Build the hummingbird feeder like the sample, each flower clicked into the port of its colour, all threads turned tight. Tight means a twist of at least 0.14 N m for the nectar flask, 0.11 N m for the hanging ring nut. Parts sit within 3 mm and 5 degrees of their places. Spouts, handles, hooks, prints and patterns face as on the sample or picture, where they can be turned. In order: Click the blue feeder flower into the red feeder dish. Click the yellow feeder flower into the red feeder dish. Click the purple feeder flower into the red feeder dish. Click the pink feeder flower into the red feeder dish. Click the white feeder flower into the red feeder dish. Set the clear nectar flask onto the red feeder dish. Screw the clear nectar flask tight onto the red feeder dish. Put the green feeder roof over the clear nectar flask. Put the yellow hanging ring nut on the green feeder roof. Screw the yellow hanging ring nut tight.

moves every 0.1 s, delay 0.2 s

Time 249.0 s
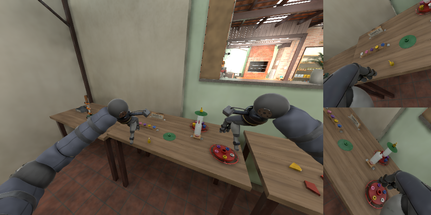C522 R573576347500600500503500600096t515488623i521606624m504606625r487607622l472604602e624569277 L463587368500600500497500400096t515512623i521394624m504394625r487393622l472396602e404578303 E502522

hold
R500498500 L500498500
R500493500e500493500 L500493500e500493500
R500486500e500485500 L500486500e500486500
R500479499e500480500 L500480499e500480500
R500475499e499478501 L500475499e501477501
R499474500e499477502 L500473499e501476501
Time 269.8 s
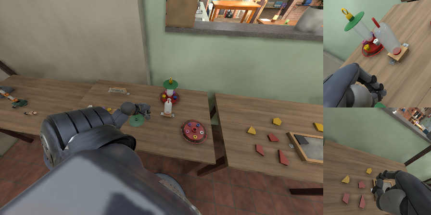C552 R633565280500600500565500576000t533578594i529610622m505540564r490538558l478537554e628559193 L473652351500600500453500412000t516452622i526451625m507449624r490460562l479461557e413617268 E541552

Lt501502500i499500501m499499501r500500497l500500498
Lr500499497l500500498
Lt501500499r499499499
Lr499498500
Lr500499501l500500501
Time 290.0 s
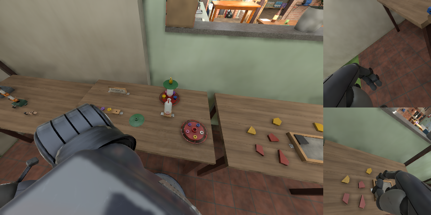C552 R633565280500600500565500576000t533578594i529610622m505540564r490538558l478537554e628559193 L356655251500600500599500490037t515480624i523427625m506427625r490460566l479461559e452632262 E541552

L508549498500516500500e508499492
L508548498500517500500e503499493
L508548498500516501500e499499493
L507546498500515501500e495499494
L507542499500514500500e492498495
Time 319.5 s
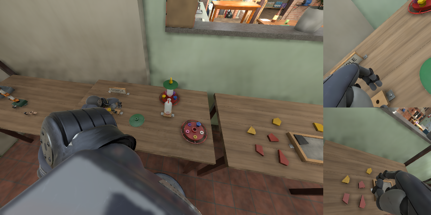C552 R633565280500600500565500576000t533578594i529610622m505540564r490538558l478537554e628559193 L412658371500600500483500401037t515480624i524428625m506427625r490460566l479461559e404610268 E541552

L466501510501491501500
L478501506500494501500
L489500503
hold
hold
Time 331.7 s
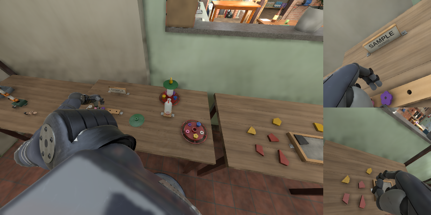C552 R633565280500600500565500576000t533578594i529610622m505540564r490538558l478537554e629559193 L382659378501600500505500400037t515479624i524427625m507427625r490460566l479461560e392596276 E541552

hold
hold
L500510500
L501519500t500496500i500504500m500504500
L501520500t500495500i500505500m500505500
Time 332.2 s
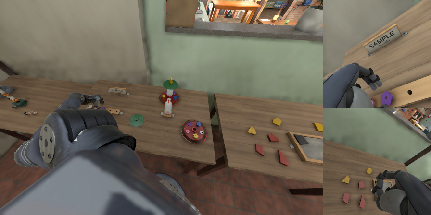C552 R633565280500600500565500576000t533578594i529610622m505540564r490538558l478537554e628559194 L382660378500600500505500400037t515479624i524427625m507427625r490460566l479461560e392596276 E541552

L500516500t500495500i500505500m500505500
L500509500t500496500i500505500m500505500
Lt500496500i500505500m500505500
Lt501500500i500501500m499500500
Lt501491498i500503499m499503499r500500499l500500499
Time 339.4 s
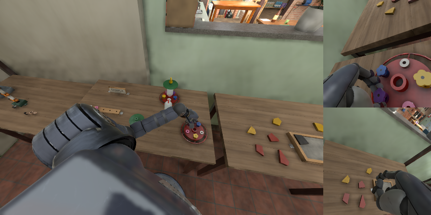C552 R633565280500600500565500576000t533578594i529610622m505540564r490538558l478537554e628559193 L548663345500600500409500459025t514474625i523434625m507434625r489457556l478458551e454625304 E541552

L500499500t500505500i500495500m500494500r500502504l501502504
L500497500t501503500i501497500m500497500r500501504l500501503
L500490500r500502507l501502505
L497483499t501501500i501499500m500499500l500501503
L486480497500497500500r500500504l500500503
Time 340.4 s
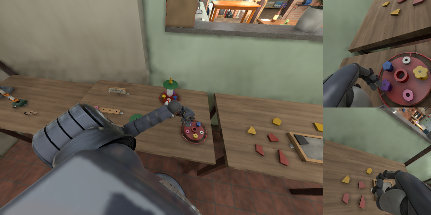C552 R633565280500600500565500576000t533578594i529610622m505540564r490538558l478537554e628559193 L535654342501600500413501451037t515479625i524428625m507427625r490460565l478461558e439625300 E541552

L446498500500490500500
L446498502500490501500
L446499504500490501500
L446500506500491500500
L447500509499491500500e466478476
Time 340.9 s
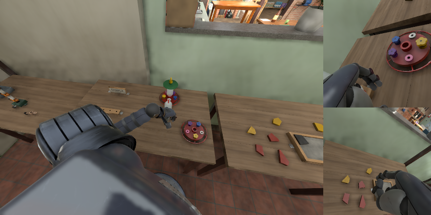C552 R633565280500600500565500576000t533578594i529610622m505540564r490538558l478537554e628559193 L508652341500600500422500437037t515479625i524428625m507427625r490460566l479461559e419619290 E541552

L447500511500490500500e471479476
L448502512500490501500e474479477
L448502514500490501500e478479480
L448502516500490501500e482481481
L448503516500490500500
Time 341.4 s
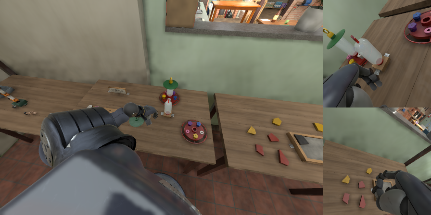C552 R633565280500600500565500576000t533578594i529610622m505540564r490538558l478537554e628559193 L480652346501600500435500424037t515479625i524428625m507427625r490460566l479461559e401607277 E541552

L449504517500490500500
L449504518500491501500
L449503519500491501500
L450503519500490500500
L450504519500490500500
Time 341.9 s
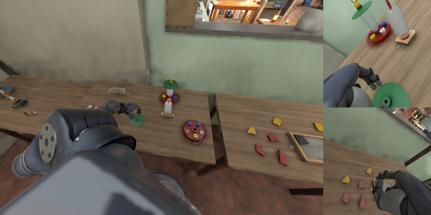C552 R633565280500600500565500576000t533578594i529610622m505540564r490538558l478537554e628559194 L452654354500600500450500414037t515479625i524428625m507427625r490460566l479461559e393597269 E541552

L449504519500490501500e500500497
L449504519501490501500e505507497
L450504518500490500500e503504501
L450504518500490500500e498498506
L449504518500490501500
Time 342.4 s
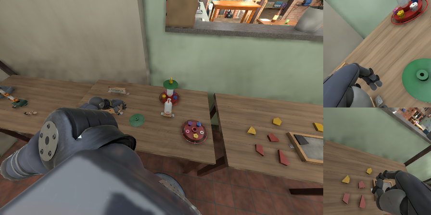C552 R633565280500600500565500576000t533578594i529610622m505540564r490538558l478537554e628559193 L424656364500600500467500406037t515479625i524428625m507427625r490460566l479461559e392595267 E541552

L449503517500490501500
L449503517501490500500
L448503515501490500500
L448502513500491501500
L451501512500491501500
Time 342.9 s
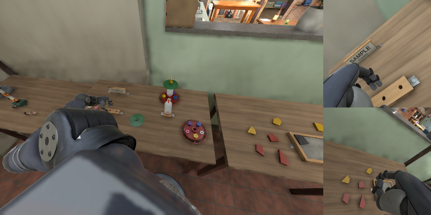C552 R633565280500600500565500576000t533578594i529610622m505540564r490538558l478537554e628559193 L396657373501600500485500401037t515479625i524428625m507427625r490460566l479461559e390593272 E541552

L455502510500491501500
L466501507500493501500
L477500504500496500500
L489500501
L497500500
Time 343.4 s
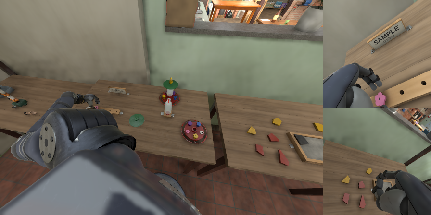C552 R633565280500600500565500576000t533578594i529610622m505540564r490538558l478537554e629559193 L372659379500600500500500400037t515479625i524428625m507427625r490460566l479461559e390592280 E541552

hold
hold
L500509501500500501500
L500518502t500495500i500505500m499504500
L500520502m499505500
L500516501t500495500i500505500m500505500
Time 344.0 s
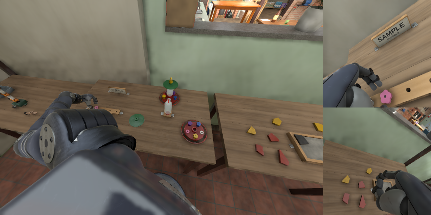C552 R633565280500600500565500576000t533578594i529610622m505540564r490538558l478537554e628559194 L369660379500600500502500400037t515479625i524428625m507427625r490460566l479461559e391593282 E541552

L500509500t500495500i500505500m500505500
L501503500t500495500i500505500m500505500
Lt500500499i500501500m500502500
Lt501492498i499504499m500503499
Lt502483495i499508497m500506497r500500497l500500498
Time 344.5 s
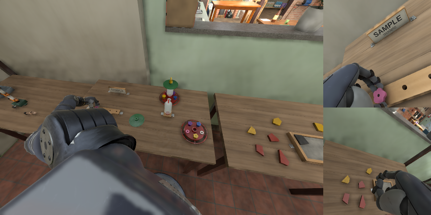C552 R633565280500600500565500576000t533578594i529610622m505540564r490538558l478537554e628559194 L369667380500600500502500400025t515474625i524434626m506434626r490460566l479461559e393596285 E541552

Lt502477493i498511496m500509496
Lr500500497l501500497
L500497500r500500497
L500494500m499509497l501499498
L500489500i499511497r500500497l500500498
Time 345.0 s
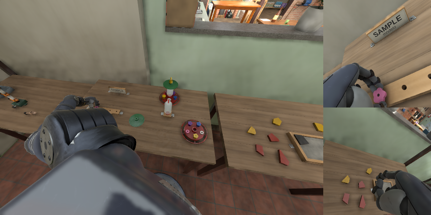C552 R633565280500600500565500576000t533578594i529610622m505540564r490538558l478537554e628559193 L369667380500600500502500400022t515472624i524435625m506435625r490460563l479460557e393596285 E541552

L502485499
L512483496500502500500r500499497l500500498
L525484493500505500500
L538489488500508500500
L546493485500509499500m500509496r500499498l500499498e497498479
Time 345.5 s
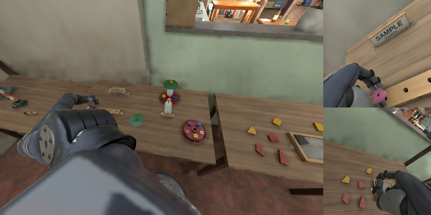C552 R633565280500600500565500576000t533578594i529610622m505540564r490538558l478537554e629559193 L371661379500600500501500400022t515472624i524435625m506435625r490460559l479460553e391593282 E541552

L550496484500510499500e498498481
L551497485500510500500
L551497485500510500500r500499499l500499500
L550497484500510499500
L550497484500510499500
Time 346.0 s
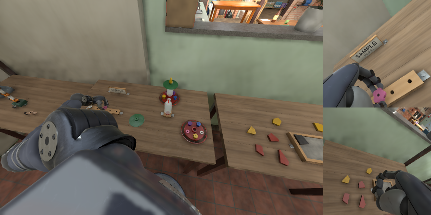C552 R633565280500600500565500576000t533578594i529610622m505540564r490538558l478537554e628559193 L398657372499600500482500402022t515472624i524435625m506435625r490458556l478459551e390593270 E541552

L550498484499510500500
L551497485500510500500
L551497484500510499500
L550498484500510499500
L550498484500510499500
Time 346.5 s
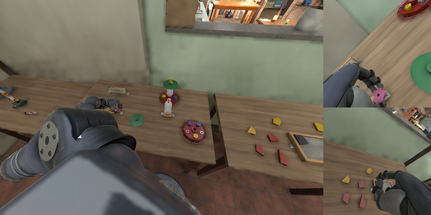C552 R633565280500600500565500576000t533578594i529610622m505540564r490538558l478537554e628559193 L425655364499600501464500407022t515472624i524435625m506435625r490458556l478458551e392596266 E541552

L550498484499510500500
L550498485499510500500
L551499485500510500500
L551499484500510499500
L550499484500510499500
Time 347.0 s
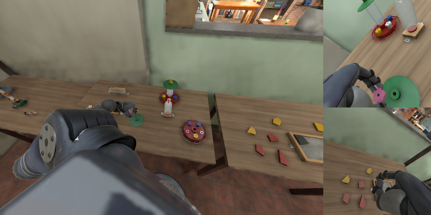C552 R633565280500600500565500576000t533578594i529610622m505540564r490538558l478537554e628559194 L450654356499600500449500414022t515472624i524435625m506435625r490458556l478458551e395600268 E541552

L550499485500510500500
L550499485500510500500
L551500485500510499500
L551500485500510499500
L551500485500510500500
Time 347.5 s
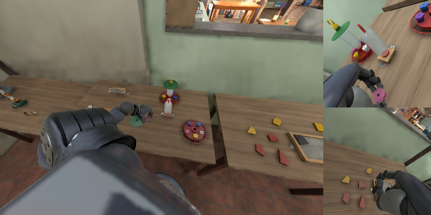C552 R633565280500600500565500576000t533578594i529610622m505540564r490538558l478537554e628559193 L480654347499600501433500426022t515472624i524435625m506435625r490458556l478458551e405610278 E541552

L550500485499510500500
L550500486499510500500
L551500486500510499500
L551501486500510499500
L551501487500510499500
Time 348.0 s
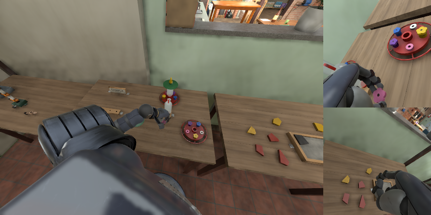C552 R633565280500600500565500576000t533578594i529610622m505540564r490538558l478537554e628559193 L505654340499600500421499438022t515472624i524435625m506435625r490458556l478458551e417618287 E541552

L551501487500510500500e543514511
L548501488500510500500e542512509
L543501489500509499500
L533501492500506499500
L521500495500504500500
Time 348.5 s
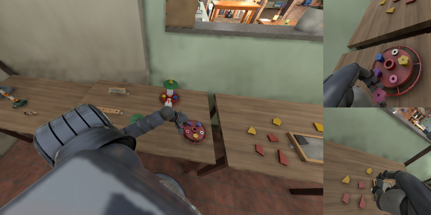C552 R633565280500600500565500576000t533578594i529610622m505540564r490538558l478537554e628559193 L532655334499600500411499454022t515472624i524435625m506435625r490458556l478458551e439626295 E541552

L510500498
hold
L500500500500500499500
Lt503479494i498512497
hold
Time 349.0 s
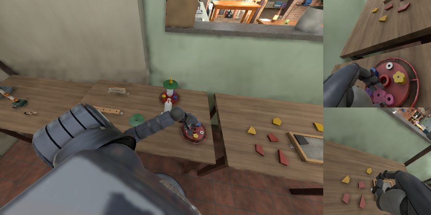C552 R633565280500600500565500576000t533578594i529610622m505540564r490538558l478537554e628559193 L543655331500600500408500460022t515472624i524435625m506435625r490458556l478458551e448628297 E541552

L499501500
L500507500
L500513500
L500514500
L500512500
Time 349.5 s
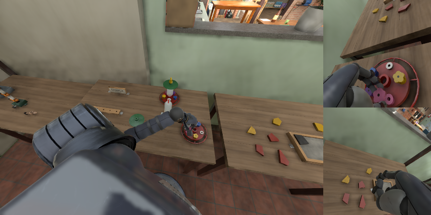C552 R633565280500600500565500576000t533578594i529610622m505540564r490538558l478537554e628559193 L543656332500600500408500460022t515472624i524435626m506435625r490458556l478458551e448628296 E541552

L500510500
L500508500
L500504500
hold
hold
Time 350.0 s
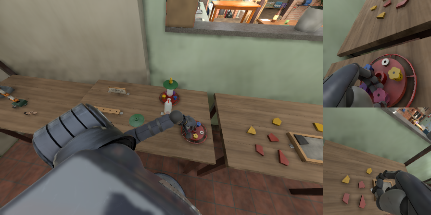C552 R633565280500600500565500576000t533578594i529610622m505540564r490538558l478537554e628559193 L543663332500600500408500461022t515472624i524435626m506435625r490458556l478458551e447628295 E541552

L500501500t504470488i497517493m500513494
L500502500t505464484i496521492m500516493
L500506500t505462483i496522492m500517493
L500510500
L499510500
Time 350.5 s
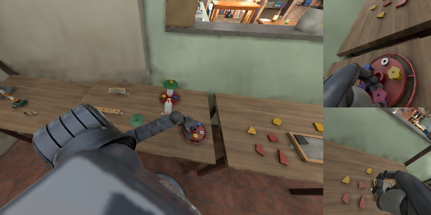C552 R633565280500600500565500576000t533578594i529610622m505540564r490538558l478537554e629559194 L543663332501600500408501460021t515472624i523435625m506436624r490458556l478458551e447628295 E541552

hold
hold
L499504500t503470488i499516494m499512495
L499500500t501489498i500506499m500504499
L500499500t500501500i500499500m500499500
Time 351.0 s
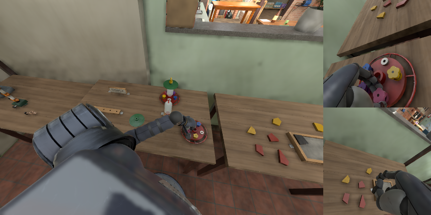C552 R633565280500600500565500576000t533578594i529610622m505540564r490538558l478537554e629559194 L543664332501600501408501461021t515472624i522435625m506436624r490458556l478458551e447628295 E541552

Lt500502500i499498500m501498500
Lt500503500i499497500m500497500
Lt500503500i499496500m500496500
L500499500t500505500i500495500m500494500r500500503l501502502
L500497500t500503500i501497500m500496500r500501504l500501502
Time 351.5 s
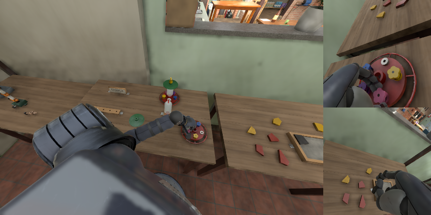C552 R633565280500600500565500576000t533578594i529610622m505540564r490538558l478537554e628559194 L543663332500600500408500460028t515475625i522432626m506432625r490458556l478458551e447628295 E541552

L500490500r500502507l501502505
L497483501500499500500t500501500i501499500m500499500r500500504l500500504
L486480504500496500500r500500504l500501502
L473482508500493500500l500500502
L460487511500490500500
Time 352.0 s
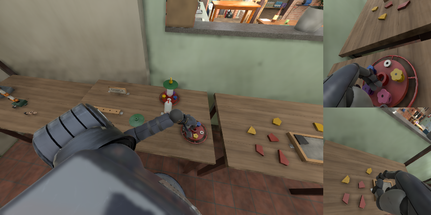C552 R633565280500600500565500576000t533578594i529610622m505540564r490538558l478537554e628559193 L540657332500600500409500458037t515479625i523428626m506427625r490459563l478460556e445628296 E541552

L451492513500488500500r500500502
L448495514500488500500r500501501l500500502
L449496514500488501500r500501501
L449496514500488501500l501500501
L449497515500488500500e466486481
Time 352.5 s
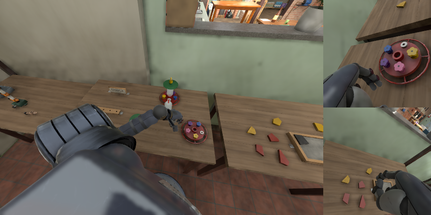C552 R633565280500600500565500576000t533578594i529610622m505540564r490538558l478537554e629559193 L516652339500600500420500440037t515479625i524427626m506427625r490460566l478461559e426623290 E541552

L449498515500488500500
L448498514500487501500
L449498514500487501500
L449499514500488500500
L449500514500488500500
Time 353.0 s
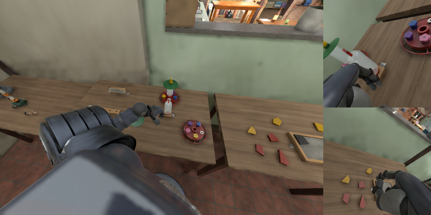C552 R633565280500600500565500576000t533578594i529610622m505540564r490538558l478537554e628559193 L490651345500600500434500425037t515479625i524427626m506427625r490460566l479460559e412616282 E541552

L448501514500488501500
L449501515500488501500
L449501515500488500500
L449502514500488500500
L449502514500488501500
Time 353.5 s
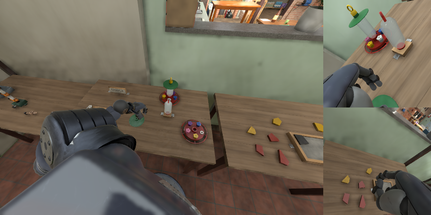C552 R633565280500600500565500576000t533578594i529610622m505540564r490538558l478537554e628559194 L463651353500600500453500412037t515479625i524427626m506427625r490460566l479460559e401607271 E541552

L449502514500487501500
L448502514500487500500
L448503514500488500500
L449503515500488501500
L449503515500488501500
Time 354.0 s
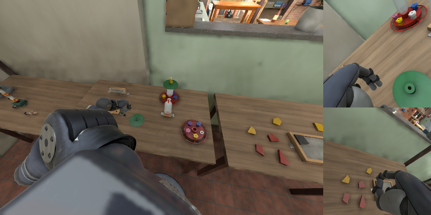C552 R633565280500600500565500576000t533578594i529610622m505540564r490538558l478537554e628559194 L432652361501600500476500403037t515479625i524427626m506427625r490460566l479460559e396601263 E541552

L449504514500488500500
L449504514501488500500
L449504514501488501500
L449504514500488501500
L449504515500488501500
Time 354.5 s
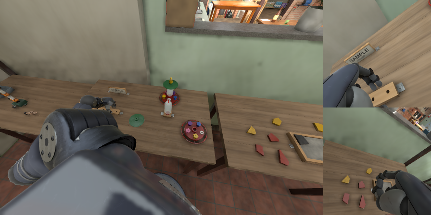C552 R633565280500600500565500576000t533578594i529610622m505540564r490538558l478537554e628559193 L407654368501600500497500400037t515479625i524427626m506427625r490460566l479460559e395599264 E541552

L449504515500487500500
L449505514500487500500
L449504514500488501500
L450504514500488501500
L452504513500488501500
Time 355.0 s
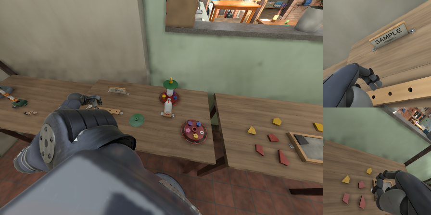C552 R633565280500600500565500576000t533578594i529610622m505540564r490538558l478537554e628559193 L376657376501600500522500402037t515479625i524427626m506427625r490460566l479460559e393597274 E541552

L457504512500490501500
L468503509501492501500
L479502506501495501500
L489501503500498501500
hold
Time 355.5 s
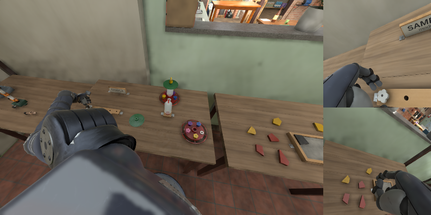C552 R633565280500600500565500576000t533578594i529610622m505540564r490538558l478537554e629559193 L357658381501600500537500407037t515479625i524427626m506427625r490460566l479460559e393596284 E541552

hold
hold
L501510501
L501519502t500495500i500506500m500504500
L501520502
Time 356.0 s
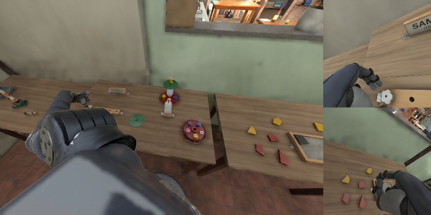C552 R633565280500600500565500576000t533578594i529610622m505540564r490538558l478537554e628559194 L355660382500600500538500408037t515479625i524427626m506427625r490460566l479460559e394596287 E541552

L500515502t500495500i500507500m500505500
L500509501t500495500i500507499m500505500
Lt500498500i500507499m500505500
Lt500501500i500501500m500505500
Lt501491498i499504499m500502499
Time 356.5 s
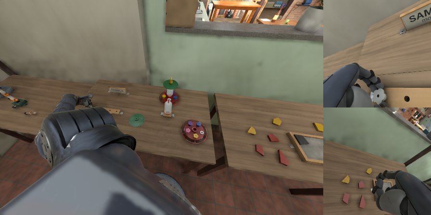C552 R633565280500600500565500576000t533578594i529610622m505540564r490538558l478537554e628559193 L355667382500600500538500407025t515474625i524435626m506433625r490460566l479460559e396598290 E541552

Lt502482495i499508497m500505497r500500497l500500498
Lt502479494i498510497m500507497
L500500499t502481494r500500497l500500497
Li498510497m499508497r500500497
L500499500t501482495i499511497m499509497r500500497l501499498
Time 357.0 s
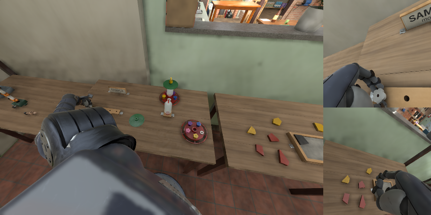C552 R633565280500600500565500576000t533578594i529610622m505540564r490538558l478537554e628559193 L355667382500600500538500407022t515472624i524436626m507434625r490460563l479460557e396598290 E541552

L500496500r500500497l501499498
L500491500
L500486500t501481495r500499497l500500498
L506484498t501485496i498509497m500507497l500500498
L519484495500503500500l500500498
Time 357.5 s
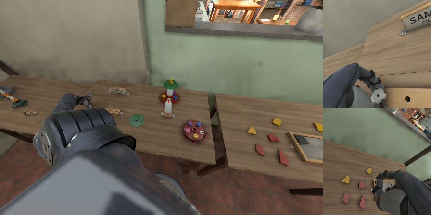C552 R633565280500600500565500576000t533578594i529610622m505540564r490538558l478537554e629559193 L355664382500600500538500408022t515472624i525436626m506434625r491460559l479459554e395597289 E541552

L533487491500506500500r499499498l500499498
L544491488500507500500t502484495
L551495486500508499500t502481495i498510497m500508497r499499499
L553496486500508499500t502479494i498511497m500509497r500498499
L552496486500508500500t502478493e503504479
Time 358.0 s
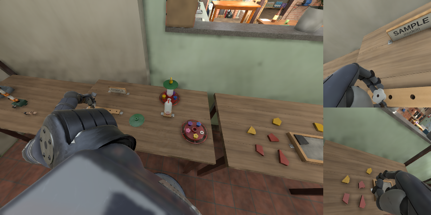C552 R633565280500600500565500576000t533578594i529610622m505540564r490538558l478537554e629559194 L371658378499600500530500405022t515473624i524437625m506434625r490458556l478458551e394598279 E541552

L552496487500509500500i498512496r500499500
L552495486500509499500m500510496
L552495486500508499500
L552495486499508499500
L552494487499509499500
